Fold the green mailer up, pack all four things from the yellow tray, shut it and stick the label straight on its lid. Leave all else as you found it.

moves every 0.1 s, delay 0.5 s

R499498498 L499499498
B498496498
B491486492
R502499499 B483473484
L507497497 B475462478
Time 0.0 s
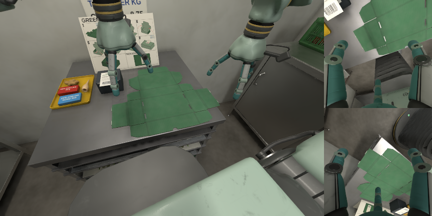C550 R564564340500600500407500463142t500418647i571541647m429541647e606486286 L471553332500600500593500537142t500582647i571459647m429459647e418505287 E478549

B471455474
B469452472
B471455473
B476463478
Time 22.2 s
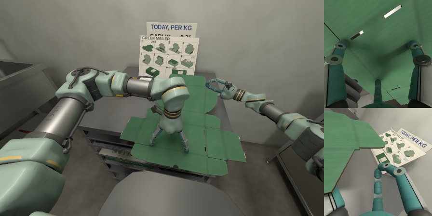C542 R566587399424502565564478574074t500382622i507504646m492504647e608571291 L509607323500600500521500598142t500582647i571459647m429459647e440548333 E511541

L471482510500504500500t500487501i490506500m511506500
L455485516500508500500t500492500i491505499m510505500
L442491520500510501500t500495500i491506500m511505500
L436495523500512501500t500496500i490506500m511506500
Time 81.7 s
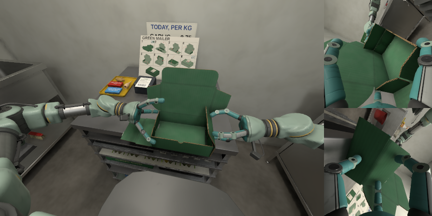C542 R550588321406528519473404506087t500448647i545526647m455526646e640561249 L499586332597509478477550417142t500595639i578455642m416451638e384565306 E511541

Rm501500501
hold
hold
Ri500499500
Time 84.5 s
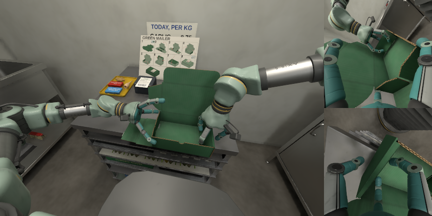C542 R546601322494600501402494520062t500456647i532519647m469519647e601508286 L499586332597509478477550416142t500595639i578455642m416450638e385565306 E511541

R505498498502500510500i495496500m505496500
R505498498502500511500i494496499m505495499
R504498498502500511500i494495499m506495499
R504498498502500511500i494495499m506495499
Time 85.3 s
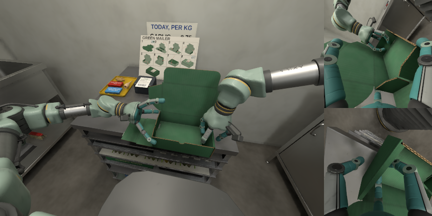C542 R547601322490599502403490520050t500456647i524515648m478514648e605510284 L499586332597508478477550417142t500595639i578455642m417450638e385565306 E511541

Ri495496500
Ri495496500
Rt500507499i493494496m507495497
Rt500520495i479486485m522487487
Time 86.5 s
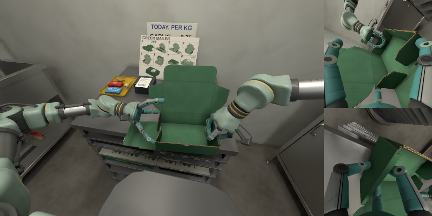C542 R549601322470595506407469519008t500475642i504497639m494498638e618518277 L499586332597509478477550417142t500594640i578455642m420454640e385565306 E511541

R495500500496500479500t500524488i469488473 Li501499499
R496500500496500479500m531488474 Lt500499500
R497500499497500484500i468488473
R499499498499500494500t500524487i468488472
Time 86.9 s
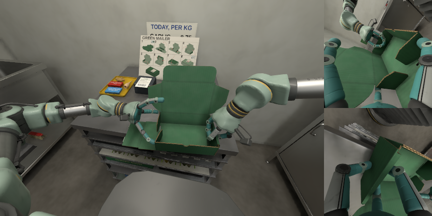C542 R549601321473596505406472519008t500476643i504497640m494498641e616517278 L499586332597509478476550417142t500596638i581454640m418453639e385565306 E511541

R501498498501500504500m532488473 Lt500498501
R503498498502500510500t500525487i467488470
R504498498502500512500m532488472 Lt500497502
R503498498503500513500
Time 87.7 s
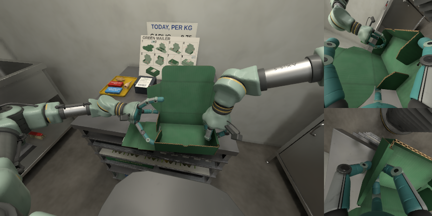C542 R548601321497600501402497520008t500476644i504496642m495497642e602509285 L499586332597509478476550417142t500597637i582452638m418453638e385565306 E511541

R502498499502500511500m533487470
Ri466486468
Rm533486469
Ri466486467 Lt500497502
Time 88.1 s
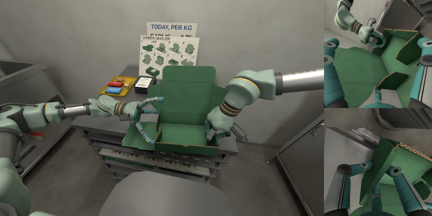C542 R548601321483598504403482519007t500477644i504496643m495497643e610513281 L499586332597509478476550417142t500596638i582452638m418453638e385565306 E511541

hold
hold
R500499498m533486468
Rt500522489i468487470m531487471
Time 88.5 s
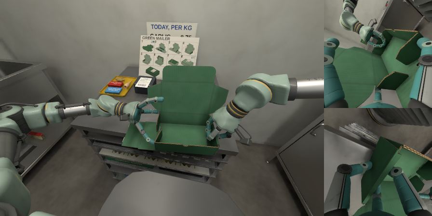C542 R549600321471596506406471519006t500477644i504497644m495498644e617518277 L499586332597509478476550417142t500596638i582452638m418453638e385565306 E511541

R499500499499500496500t500519491i471489475m528488476
R498500499498500491500t500516493i473490479m526490479e479486513 Lt500497501
R497501500498500487500t500514494i475491481m524491482
R497501499497500485500t500513495i476492483m522492484
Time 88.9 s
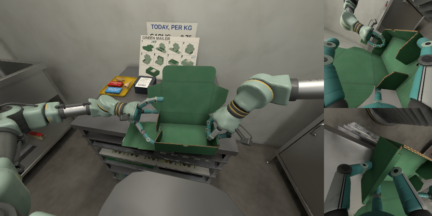C542 R549600321470595506407470519006t500477644i504497644m495498644e618518277 L499586332597509478476550417142t500596638i582452638m418453639e385565306 E511541

R497502499497501484500t500513495i477493484m521493485
R498502499497501483500m521493486
R498502500497500483500i478493485
R498502500497500484500
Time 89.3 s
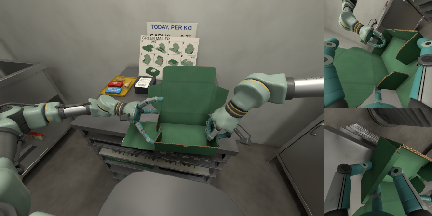C542 R548601321475597505405475519007t500476644i504497644m495498644e615517278 L499586332597509478476550417142t500596638i582452638m418453639e385565306 E511541

R499501499498500488500i478493486m521494487
Rt500513495i478494486
hold
hold
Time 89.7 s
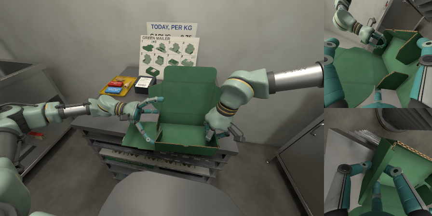C542 R548602321492600501402492520008t500476645i504496644m494498644e605511284 L499586332597509478476550417142t500595638i582452638m418453638e385565306 E511541

hold
Rt500514494
R501500499t500507498i488496494m512497494
R502500499500500502500t500499500i499500500m501500500
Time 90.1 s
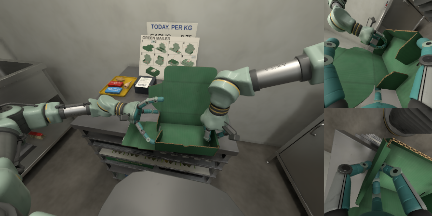C542 R548602321504600499402504520008t500476645i504496644m494497644e596507288 L499586332597509478476550417142t500595638i582452638m418453638e385565306 E511541

R504501498501500503500t500498500i501501500m499501500
R506502498501500505500t500498499i502501499m498501499
Rt500497499i503502499m497502499 Lt500501500
R502501498t500492500i510507500m490507500 Lt500502499
R499500499t500485501i524518501m480515502
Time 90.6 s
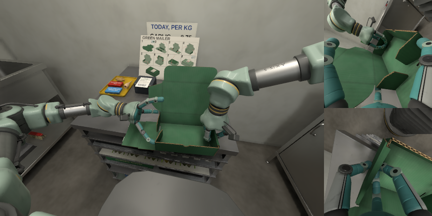C542 R548602321505600499402505520008t500476646i504496645m494498645e596507288 L499586332597509478476550417142t500595638i582452638m418453638e385565306 E511541

R497499499t500484501i526520500m478517501
R496499500t500492501i515513501m481515501
R496498500t500501500i504504501m487511499
Rt500507500i498499501
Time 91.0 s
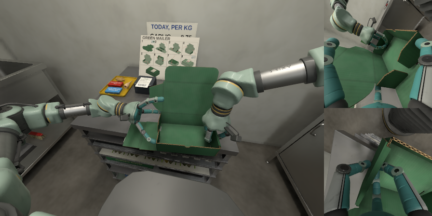C542 R549603321501600500402501520013t500472645i506498645m491499645e599508287 L499586332597509478477550417142t500593639i582452638m418453638e385565306 E511541

Rt500504499i496498499m499500499
R500499499t500516496i481489492m521486494
Rt500527490i468482482m537477484
Rt500531488i467481478m538476479
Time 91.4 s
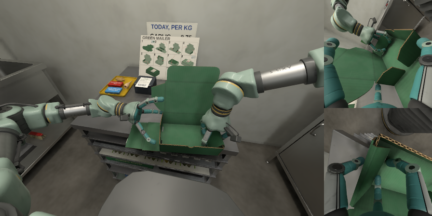C542 R549603321500600500402500520057t500456647i529516645m471517646e599509287 L499586332597509478477550417142t500595638i582452638m418453638e385565306 E511541

Rt500528488i473482480m527480482
Rt500525491i480484486m517484489
Rt500519494i492489495m507489496
Rt500512497i499493500m500492500
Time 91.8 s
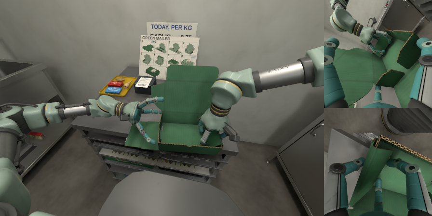C542 R548603322500600500402500520052t500462646i524514645m469520644e598509288 L499586332597509478477550417142t500595638i582452638m418453638e385565306 E511541

Rt500507499i504496502m495495502
Rt500504499i507497503m491497503
Rt500503499i509499503m490498503
R502499498t500502499i510500503m489499503
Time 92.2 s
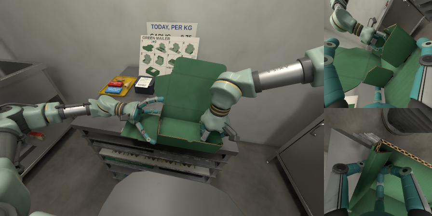C542 R548603321501600500402501520020t500470644i506510638m494511638e598509288 L499586332597509478477550417142t500595638i582452638m418453638e385565306 E511541

Rt500501500i509501503m491499502
Rt500500501i508500503m492499502
Rt500502500i501499500m498498500 L499499499t500505496i504498496m496497496
R502499498498498501500t500514495i488491493m511490494 L492498499t500513490i512493491m487492491
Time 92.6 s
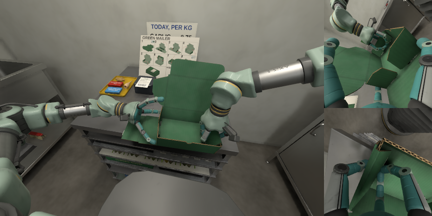C542 R548603322500600500402501520023t500469646i507511641m492512641e598509288 L499586332597509478477550417142t500595638i582452638m418453638e385565306 E511541

R503499498497495502500t500526489i475484483m524483484 L483496500t500513490i513493491m487493491
R505499497495493503500t500531485i471481477m530479476 L476495501
R506499496495492503500i480484483m521484483 L473494502t500503497
R506500496t500529485i482483485m517485487 L473495501
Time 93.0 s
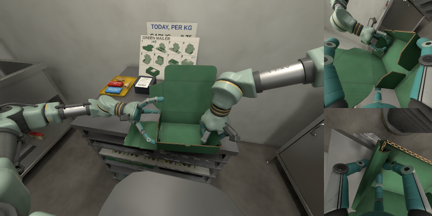C542 R548603321500600500402500520035t500466646i517512645m482514644e599509287 L499586332597509478477550417142t500595638i582452638m418453638e385565306 E511541

R506500497t500528486i479484482m519484484 L473495501
R506500498499499500500 L473495501
R506500498i479483481m520484483 L472494501
R506501498 L472494502
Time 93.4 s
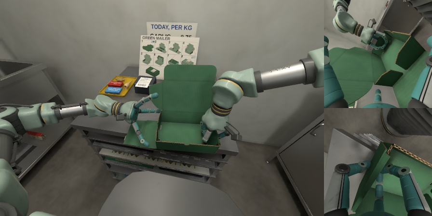C542 R549603321499600497401499516014t500474644i505507639m494508639e600510287 L495585332597509478477550417142t500608628i595445629m405445630e382564304 E511541

R505501498 L472494501
R504500498 L473495501
L474495501
R502499499 L481496501
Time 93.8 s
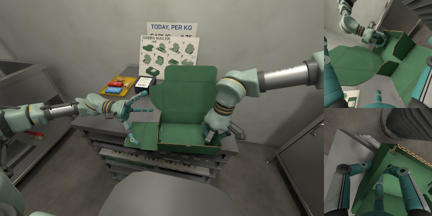C542 R550604320497600494401497511013t500476644i505508640m494508639e602511287 L486584333597509478477550417142t500609627i596445629m404445629e378562299 E511541

hold
hold
hold
hold
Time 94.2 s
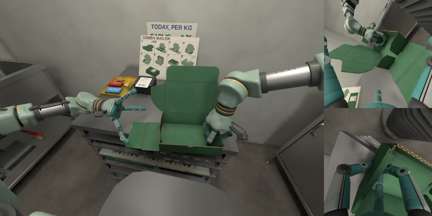C542 R552604320497600493401498511012t500476644i505508640m494508639e603511286 L477583334597509478477550417142t500609627i596445629m404445629e374561295 E511541

hold
hold
L501498498
hold
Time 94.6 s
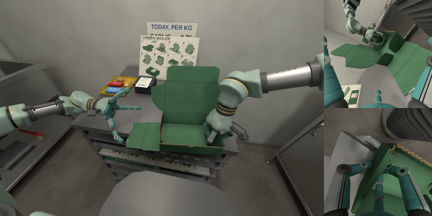C542 R552604320497600493401498511012t500476644i505508640m495508639e603511286 L472582334597509478477550417142t500609627i596445629m404445629e373560293 E511541

L501498498
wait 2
Lt500499501i498501501m501500501
Lt500493506i493504506m507503506
Lt500484513i485509512m516509512
Lt500477516i480512515m521512515
Lt500480513i481510512m518511512
hold
Ri480483480 Li494503503
Rm519484482
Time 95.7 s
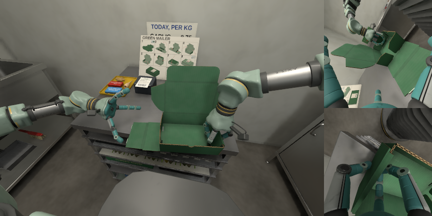C542 R552604320497600493401498511012t500476644i505507640m495508639e603511286 L472582334597509478477550417142t500607629i593446631m406446630e373560292 E511541

Ri481483480m518484482
Rm518484483 L504495496504504503500t500492500i492505500m508504500
L508489491512511508500t500488500i489507500m511506500
Ri480483481m519484483 L513482487519518512500t500489500i490506500m510506500
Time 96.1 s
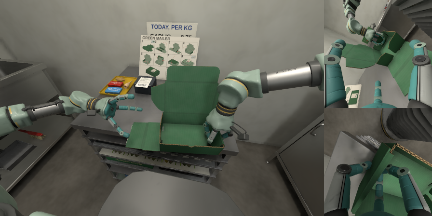C542 R552604320497600493401498511012t500476644i505507640m495508639e603511286 L472582334597509478477550417142t500583646i573458645m427458645e373560292 E511541

L516479484524522515500t500492500i490506500m510506500
L519479484526523516500t500494500i489506500m510506500
Ri479483481m520484483 L520480485526523517500t500495500i489506500m510506500
L522482487526523517500t500495500i490506500m510506500e530468532
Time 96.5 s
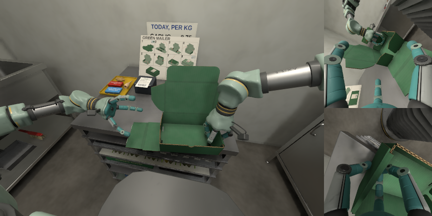C542 R552604320497600493401498511012t500475644i505507640m495508639e603511286 L472581334597511477475551418138t500577647i566462647m433461647e373560293 E511541

L524485489526523517500t500493500i490506500m510506500e535464533
Ri479483480 L527489492526524516500t500492500i496503500m504502500
L529492494526524516500t500491500i496502500m504502500
L531494497526524517500t500491500m503502500
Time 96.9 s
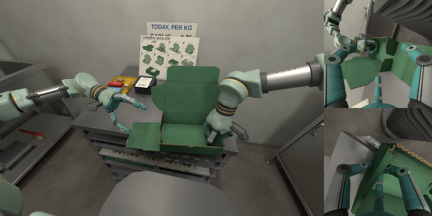C542 R552604320497600493401498511012t500476644i505507640m495508639e603511286 L477576328586533461449564442110t500566647i553469647m446469647e377554299 E511541

L532496498526523517500t500502500m502501500
L533497498526523517500t500494499i487508498m513507498
L533498498526523516500t500497500i499501500m501501500
L533499497526524516500
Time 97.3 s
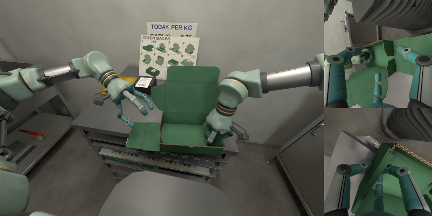C542 R552604320497600493401498511012t500475644i505507640m495508640e603511286 L484573325566560454426564477090t500557647i544475647m455474647e387544309 E511541

L534499497526524516500t500498500m495497501
L533500497526524516500i503498500
L532501497526523516500
L533506498524521515500
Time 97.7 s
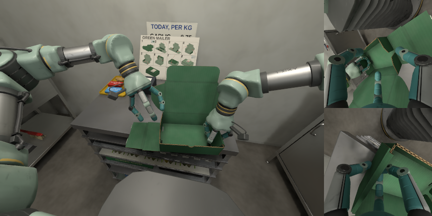C542 R552604320497600493401497511012t500476644i505507640m495508640e603511286 L493573325541582461415550515076t500551647i537479646m462478646e403531318 E511541

L535514500521518513500
L535527502515513509500
L533540504
L525548504
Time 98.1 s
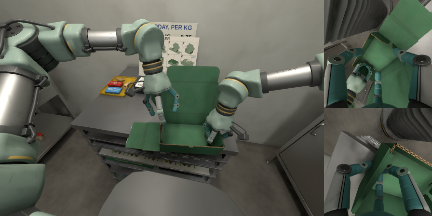C542 R552604320497600493401497511012t500476644i505507640m495508640e603511286 L503573325517596479417525549080t500548647i541476646m458476647e422518322 E511541

L515550503
L507549501
L502548499
L500542499
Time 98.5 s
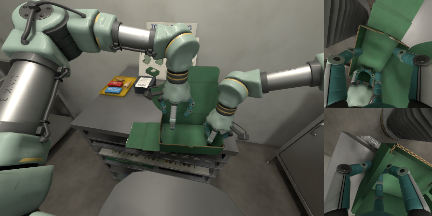C542 R552604320497600494401497511012t500476644i505507640m495508640e603511286 L513579327501600499426501567080t500548647i542476646m458476647e441510323 E511541

L499532499
L499523499
L499517499
L499513499
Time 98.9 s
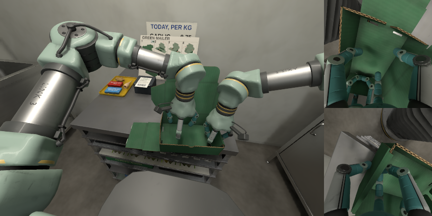C542 R552604320497600493401497511012t500475644i505507640m495508639e603511286 L518595328500600500427500568080t500548647i542476646m458476647e450519327 E511541

hold
hold
Rm520484482
Li499499502
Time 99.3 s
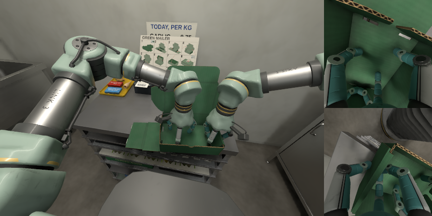C542 R552604320497600493401497511012t500475644i505507640m495508640e603511286 L519606328500600500427500568080t500548647i542476646m459476647e451526329 E511541

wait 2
R501496499500500502500 Lm499499501
R503495499500500505500
R504494499501499508500
R505493500501499510500 Lm498499501
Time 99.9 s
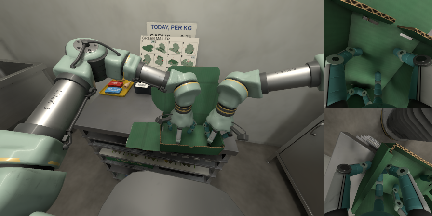C542 R552604320497600494401497511012t500475644i505507640m495507640e603512287 L519606328501600500427500568080t500548646i542476646m459476646e451527330 E511541

R506492500501499510500t500528485i477482479m522483481 Lt500500501i498499502
R506492500501500510500
R506491500501500510500i477481478m522482480
R506491500501500510500t500527485i476480476m523481478
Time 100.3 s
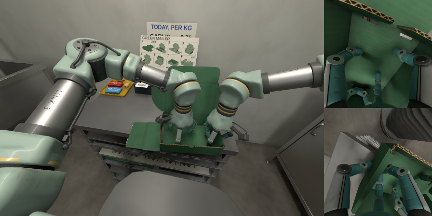C542 R552604320494600494401495511012t500476644i505507640m495508640e605512286 L519606328501600500427501568080t500548646i542476646m459476646e451527330 E511541

R507491500501500510500t500527485
R507491500501500510500m524481477 Li499501502
R506492500 Lt500501500m499501502
R504492500501500504500t500526486 Li500502502m500501502
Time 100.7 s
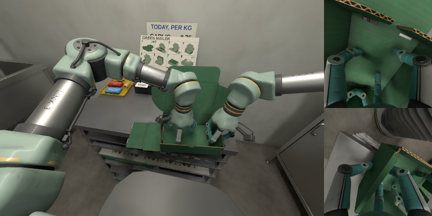C542 R553603320483598494402484510012t500478644i504508642m495509641e612516282 L519606328501600500427501569080t500548647i542476646m459476646e451527330 E511541

R503493500501500502500i475479474m524480476 Lt500501500i501503502
Ri475479473 Li502503501m501502501
Lm501503501
Li503504501m502503501
